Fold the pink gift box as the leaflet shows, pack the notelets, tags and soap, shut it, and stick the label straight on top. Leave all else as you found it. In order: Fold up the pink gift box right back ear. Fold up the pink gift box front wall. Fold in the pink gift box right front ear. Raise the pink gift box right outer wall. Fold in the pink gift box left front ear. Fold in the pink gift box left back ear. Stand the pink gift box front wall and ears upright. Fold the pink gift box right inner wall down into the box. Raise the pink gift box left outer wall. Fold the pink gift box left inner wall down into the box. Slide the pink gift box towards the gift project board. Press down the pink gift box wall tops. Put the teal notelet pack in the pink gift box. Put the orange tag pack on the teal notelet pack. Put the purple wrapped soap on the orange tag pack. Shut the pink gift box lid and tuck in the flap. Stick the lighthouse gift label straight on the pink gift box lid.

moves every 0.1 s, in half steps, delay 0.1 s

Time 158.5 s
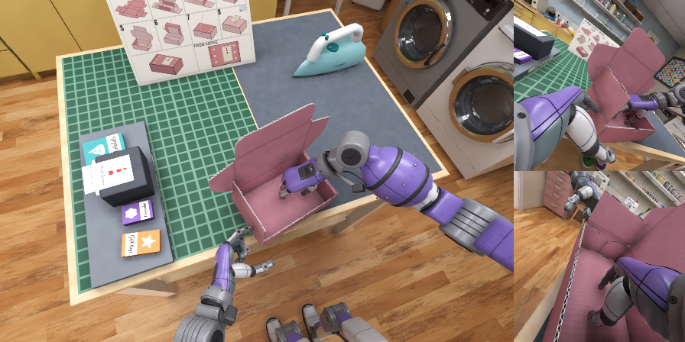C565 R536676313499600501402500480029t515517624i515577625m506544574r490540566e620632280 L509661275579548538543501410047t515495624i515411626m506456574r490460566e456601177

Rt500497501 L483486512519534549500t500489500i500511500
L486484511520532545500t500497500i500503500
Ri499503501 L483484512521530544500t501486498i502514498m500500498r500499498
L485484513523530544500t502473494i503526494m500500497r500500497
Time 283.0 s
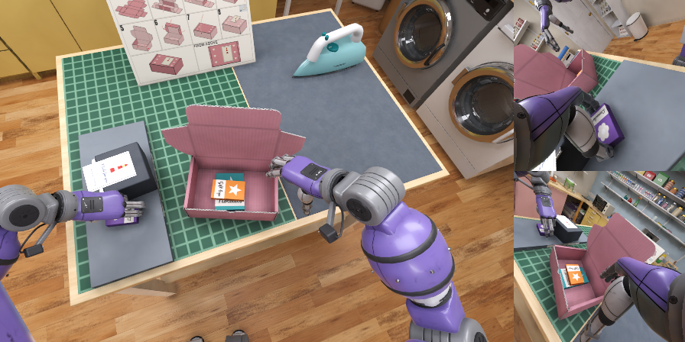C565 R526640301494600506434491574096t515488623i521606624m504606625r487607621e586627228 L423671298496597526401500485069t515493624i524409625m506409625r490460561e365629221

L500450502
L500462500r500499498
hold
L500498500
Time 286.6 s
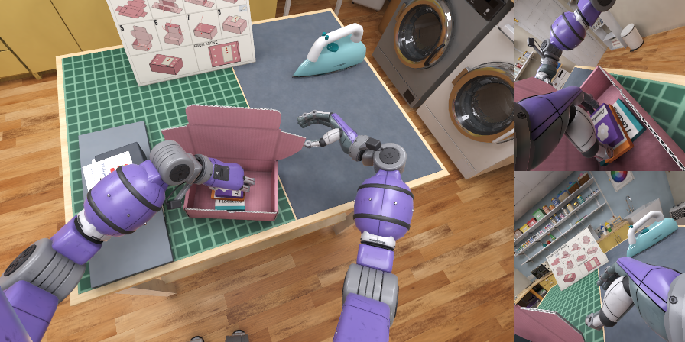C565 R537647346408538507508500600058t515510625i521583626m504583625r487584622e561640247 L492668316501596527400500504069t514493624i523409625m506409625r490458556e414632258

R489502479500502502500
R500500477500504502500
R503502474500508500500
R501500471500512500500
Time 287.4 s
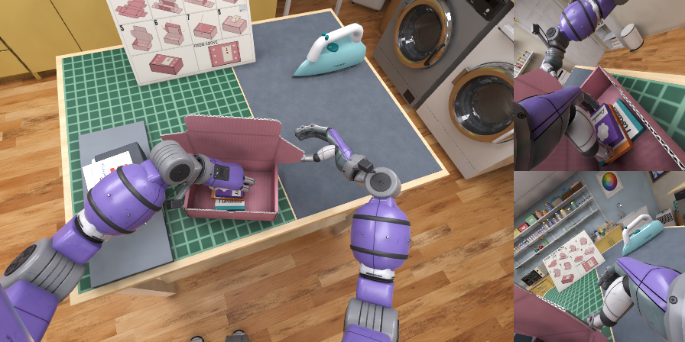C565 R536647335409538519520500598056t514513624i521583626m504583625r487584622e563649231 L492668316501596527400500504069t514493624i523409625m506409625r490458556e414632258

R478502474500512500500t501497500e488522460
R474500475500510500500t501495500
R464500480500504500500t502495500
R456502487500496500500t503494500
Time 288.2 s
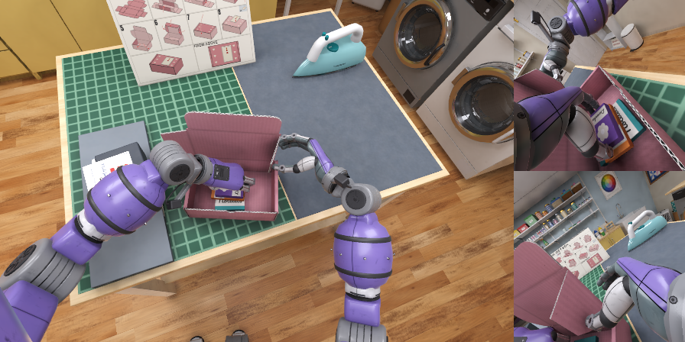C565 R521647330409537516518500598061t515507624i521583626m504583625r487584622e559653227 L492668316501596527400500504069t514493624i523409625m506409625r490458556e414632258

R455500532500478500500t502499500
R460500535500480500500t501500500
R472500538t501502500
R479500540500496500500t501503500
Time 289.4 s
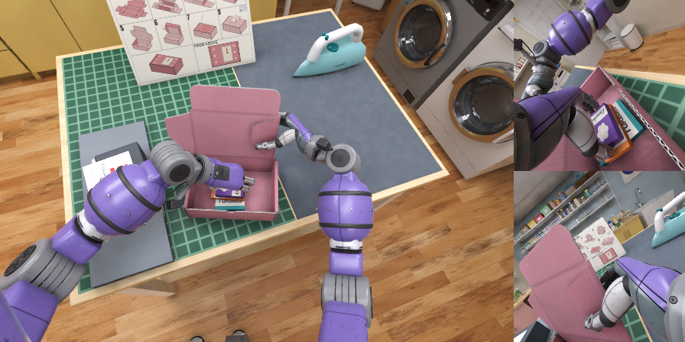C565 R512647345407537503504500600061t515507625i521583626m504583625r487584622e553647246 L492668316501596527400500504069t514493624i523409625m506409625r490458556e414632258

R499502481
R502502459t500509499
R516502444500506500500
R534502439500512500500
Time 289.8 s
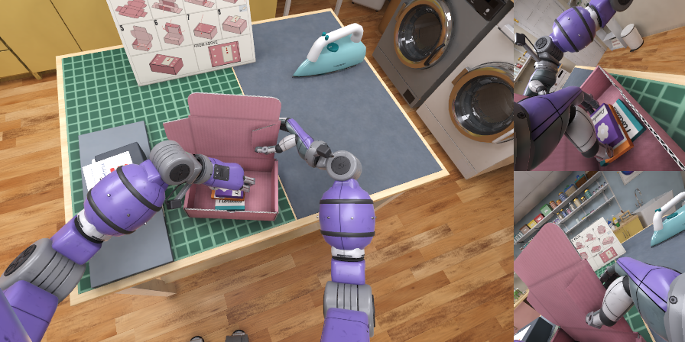C565 R513647338407537505505500600054t516515624i521583626m504583625r487584622e555650239 L492668316502596527400500504069t514493624i524409625m505409625r490457556e414632258

R555502446500522500500t499501500
R569502456500530500500t499499500
R573500465500528500500t499497500
R564500475500518500500t500495500
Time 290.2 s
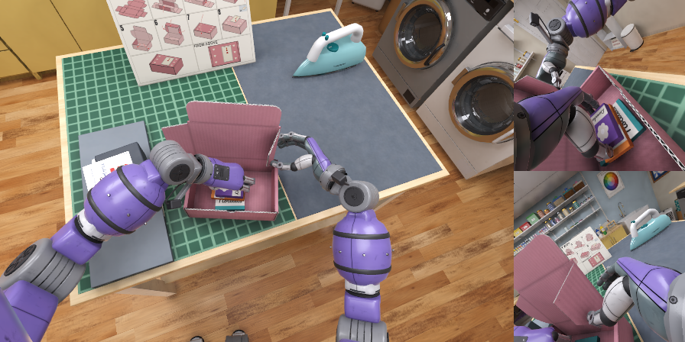C565 R526647328410538522524499597053t515515624i521583626m504583625r487584622e561653223 L492668316501596527400500504069t514493624i524409625m505409625r490457556e414632258

R540502488
hold
hold
hold
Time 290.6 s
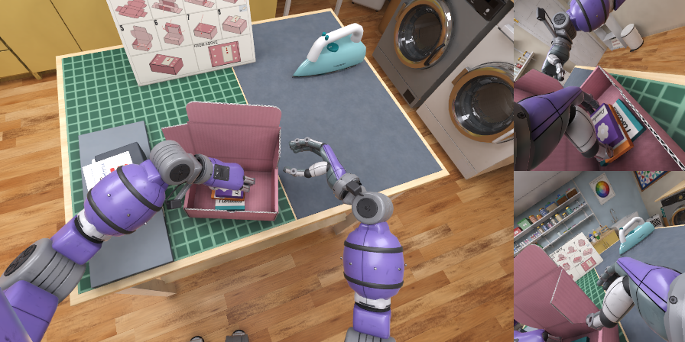C565 R531647327411538525527499596057t515511624i521583626m504583625r487584622e563653220 L492668316501596527400500504069t514493624i524409625m505409625r490457556e414632258

hold
R508496486506486485500t500503500i500497500m500497500r500497500 L498506500t503476498i499512500m500512499
R514492469514470469500t500509500i500492500m500491500r500492500 L498500500t501492500i500504500m500504500
R518488461519462459500t500512500i500488500m500488500r500488500 Lt500501500i500499500m500499500
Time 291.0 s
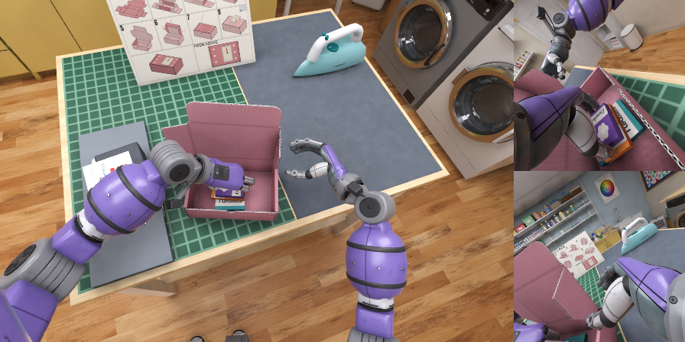C565 R532647324413546518517492598051t515514624i521580626m504580625r487581622e566650220 L492668316501596526400500505070t515494624i523409625m505409625r490457556e414632258

R514490460519462457500t500511500i500488500m500488500r500488500 Lt500501500i500499500m500499500
R505490464519462459500t500510500i500487500m500488500r500488500 Lt500501500i500498500m500498500
R496492466519462459500t500509500i500492500m500495500r500489500 L498496500t500502500i500498500m500498500
R490492468519462459500t500508501i500494500m500494500r500495500 L500472502t500506500i500494500m500495500r500501502
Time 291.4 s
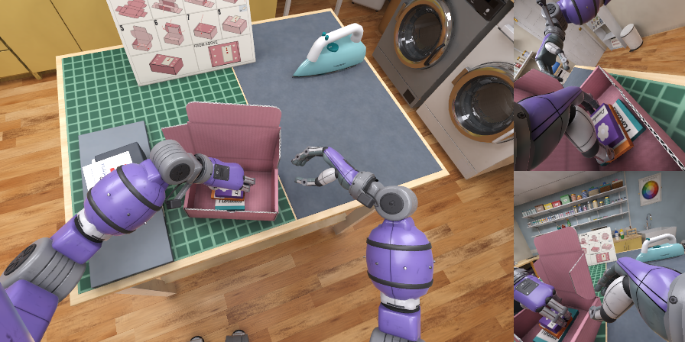C565 R534646316425566506489479597026t515526624i521566626m504566626r487568622e573645220 L491668316501597526400500504074t515496624i523407625m505407625r490457556e414632258

R486494467519462459500t500501499i500497499m500498499r500496500e520476511 L500444502t500510500i500492500m500492500r500501505
R484494467517462459500t501511496i500490497m500493498 L500430500t500507500i500495500m501494500r500503506
R483496469517462459500t500501500i500499500m500499500 L500432498i500501500m501499500r500502507
R483496469519462459500t501510498i500496499m500498499 L500456500t500499500m501503500r500501505
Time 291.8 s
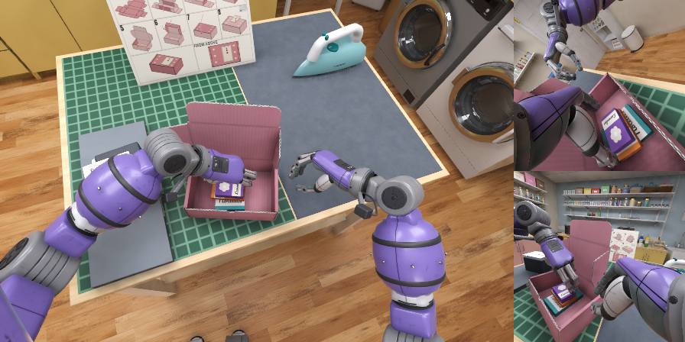C565 R532645308451587498453475585009t516535622i521558624m504560624r487562622e579638223 L491655316501596526400500504090t514505624i523400625m506400625r490460562e413627261

R484496467518462461500t501516495i500493498m500497499 Lm500503500r500500504
R484494465519462459500t500498501i500501501m500500501
R485496469516464463500i500505502
R490498481510478476500
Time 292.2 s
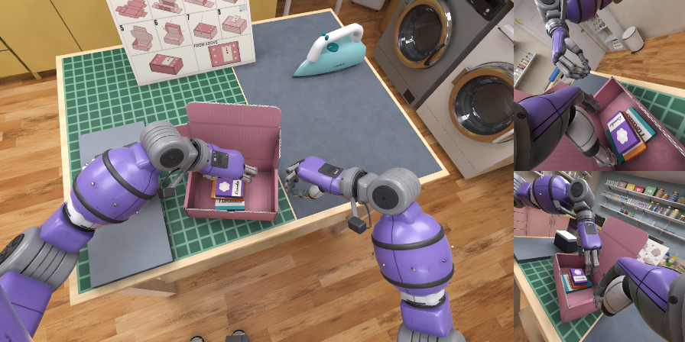C565 R530645302475597501429481568003t516540622i521557624m504560625r487562622e582634224 L491653316501597526400500504086t514504624i523402625m506402625r490460566e413626262

Rt499495501
hold
hold
L485496500490478489500t501494500i500506500m500506500e477508492
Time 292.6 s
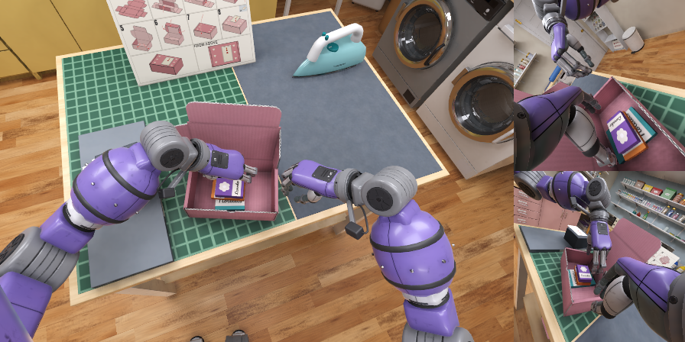C565 R529645301482598502423485562014t515533624i521561626m504561626r487562622e584631225 L491653316501597526400500504086t514504624i523402625m506402625r490460566e413626262

L471492499481454479500t501489500i500512500m500511500
L463490499476442473500t500488500i500512500m500512500
L464490497476442473500t500496500i500502500m500502500
L463492499476440473500t500484499i500507500m500507499r500500498
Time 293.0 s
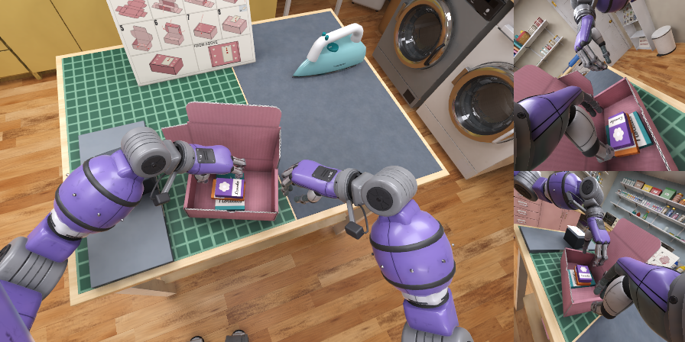C565 R529644301482598502423484562014t515532624i521561626m504561626r487562622e584631225 L485651315510599513407514467064t515492624i523414625m506413625r490460566e406631256

L463492499475440475500t500497500i500503500m500503500r500500501
L465492499475442475500t500490500i500507500m500507500r500500499
R492502500500496498500 L464492497476442473500t500505500i500499500m500500501r500500501
R453508506506484483500 L464494497476442473500i500499500
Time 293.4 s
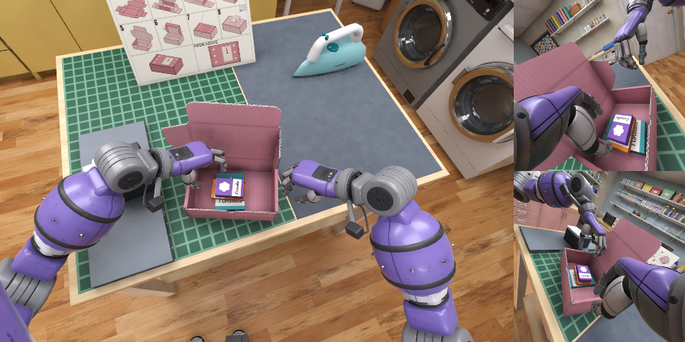C565 R529645301482598502423484562014t515532624i521561626m504561626r487562622e584631225 L479650315524597504429520433051t515485624i523418625m506418625r490460565e401636251

R409516516514472471500e466504574 L464494497475442475500
R387520522517468465500e444514591 L464494497477442476500
R384522526516472469500e428520593 L462494496477442476500
R392524534509484482500e421524581 L464492495475442475500
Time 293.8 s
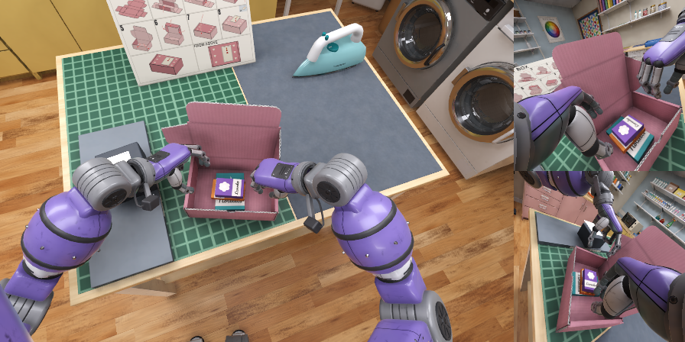C565 R509649305503599511410498544014t515532624i521561626m504561626r487562622e574633242 L471648313543590502472515405058t515490624i523417625m506417626r490460566e398644241

R398532542504492493500 L464492497476442473500
R424548538 L455492505481450470500
R450564526 L443496514486456465500
R476558512 L423498534494468457500
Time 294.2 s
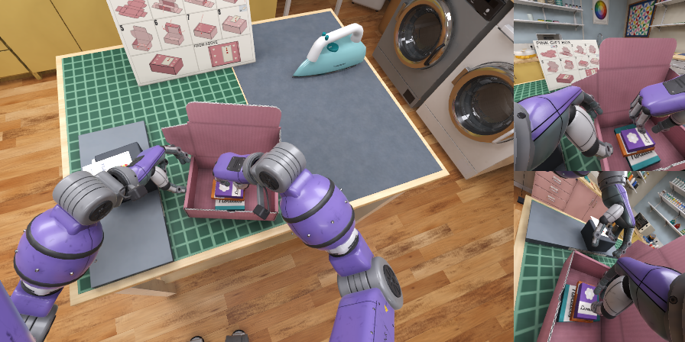C565 R492658313507599512409501540014t515532624i521561626m504561626r487562622e560639251 L462646315560579509511502401058t515490624i523417625m506417626r490460566e399650234

R493542504 L406500552504480452500
R500532500 L397502564509486449500
R500524500 L408504569511490451500
L451508586506504460500
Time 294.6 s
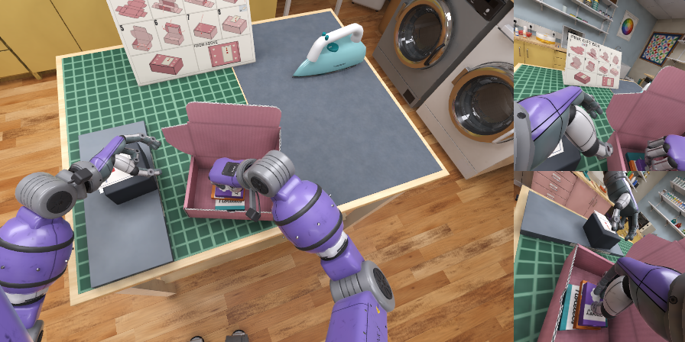C565 R491664313506599513409500540013t515532624i521560625m504561626r487562622e559641250 L445645325580557518522500402058t515490624i523417625m506417626r490460566e395651227

R504516499 L499512601503520474500
Ri501503501 L526510598502526484500
Ri501504501 L532510583502524490500
Ri501505501 L531508570502522492500
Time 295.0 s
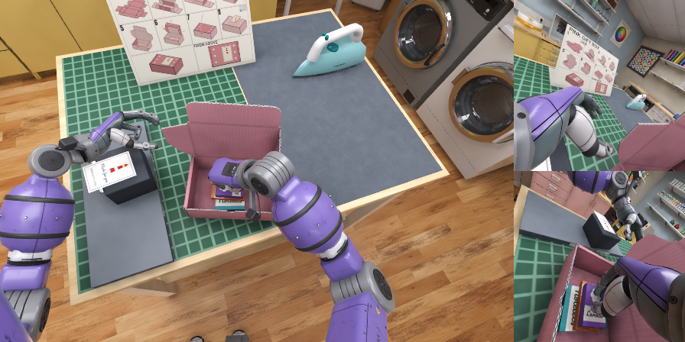C565 R491664313505599513409499541013t515532624i521559625m504561626r487562622e559641249 L445647346592539506507499400058t515490624i523417625m506417626r490460566e401642245

L526504550501516496500
Rt500500501i501505502 L514500524502508499500
Rt500499501i501505502
L500500500500500502500
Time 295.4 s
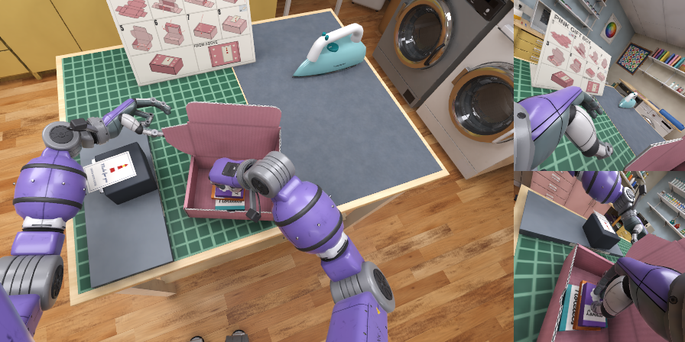C565 R491664313505599514409499541012t515533624i521560625m504561626r487562622e559641249 L448647352593537499499501400058t515490624i523417625m506417626r490460566e406635254

Ri501506502
hold
L517500498
Ri500507502 L536500495
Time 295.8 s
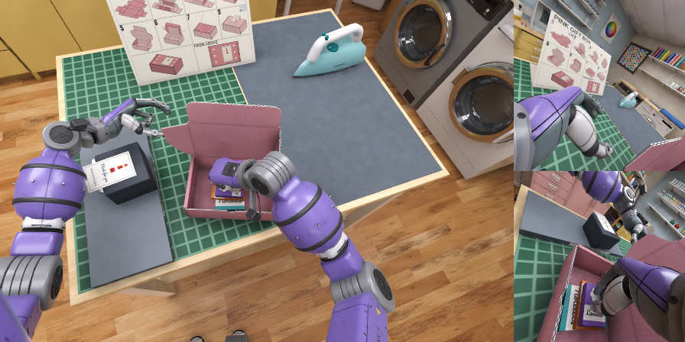C565 R491664313505599514409499541012t515533624i521560625m504561626r487562622e559641249 L449647351593538499499500400058t515490624i523417625m506417626r490460566e406635254

Rt499498501 L542502488
L531500483
Rt500497500i501508502 L516500479500498500500
R502516499 L502500478500496500500
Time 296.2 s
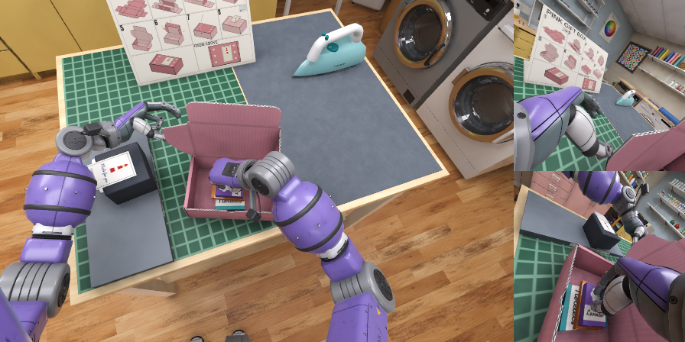C565 R491664313505599513409499541012t515534625i521560625m504561626r487562622e559641249 L456647348593538500500500400058t515490624i523417625m506417626r490460566e407639250

Rt500496500 L496502474500492500500e478524465
Ri501509502 L495502472500490500500e477528461
L498500468500488498500e480530458
L502500468500486498500
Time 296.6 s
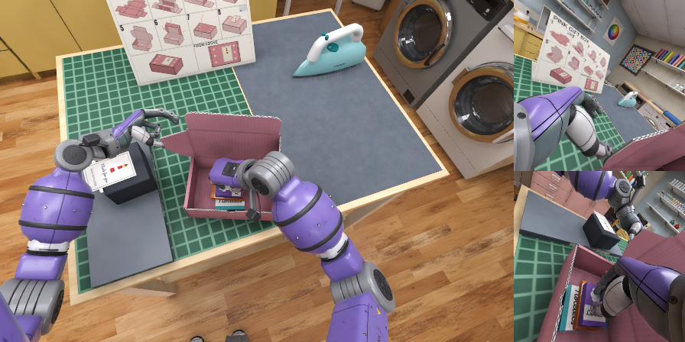C565 R491664313505599513409499541014t515531624i521560625m504561626r487562622e559641249 L455647342592538506507500400057t515489624i523417625m506417626r490460566e403645242

L507498471500488500500
Ri500509502 L511500472498490500500
Rt500499500i500510502 L517500473500490500500t501503501
L522500471500488500500
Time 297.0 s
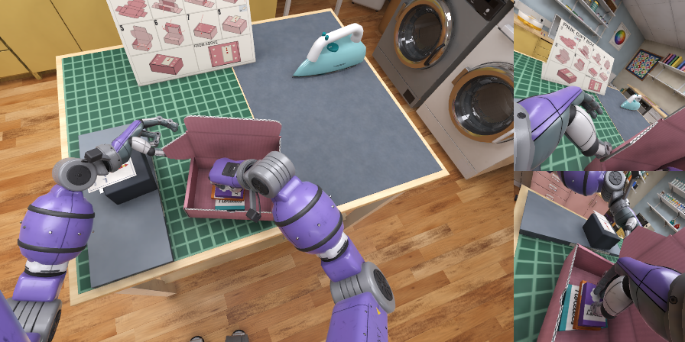C565 R491664313505599513409499540014t515531624i521560625m504561626r487562622e559641249 L456647337591538514516500401055t514487624i523417625m506417626r490460566e402650235

Ri501510503 L533500476t501505501e506516477
Rt500500501 L542500480500502498500t502506500e506508491
Ri501510503 L548500490500508498500t503506500e511500507
Rt500501500 L550502498498512500500t503506500e516496517
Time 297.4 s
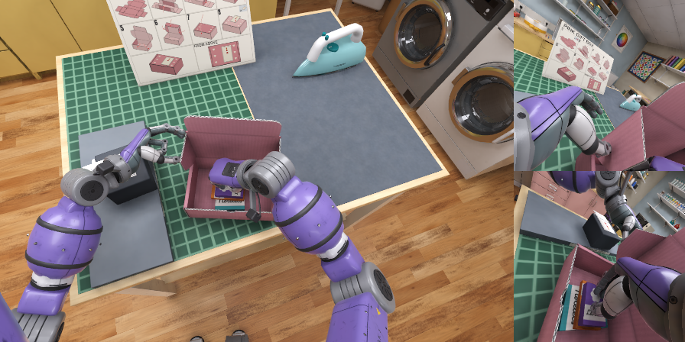C565 R491664313505599513409499540015t515531625i521560625m504561626r487562622e559641249 L464647332591537515516501401057t514489625i523417625m506417626r490460566e403652232

L551502509498516500500t503505500
Ri501511502 L551502517500522500500
Rt500501500 L547500525500524500500e516468552
L541502531500520500500t502500500e511462554
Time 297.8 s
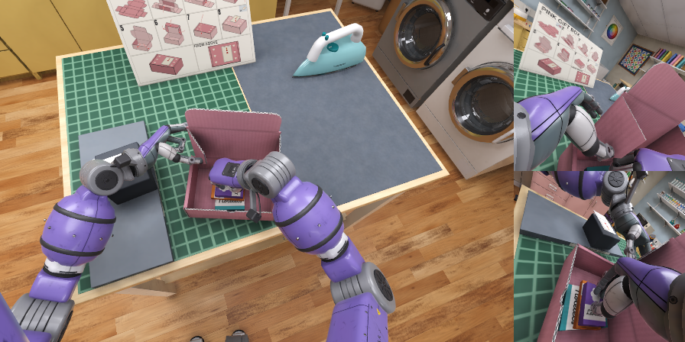C565 R491664313505599514409499541014t515532624i521561625m504561626r487562622e559641249 L474647334593537502502500400062t516494625i523417625m506417626r490460566e407648240

L534502536500512500500t501498500e514464549
L523502537t501497500
L515502537t500496499
L509502537t500495499
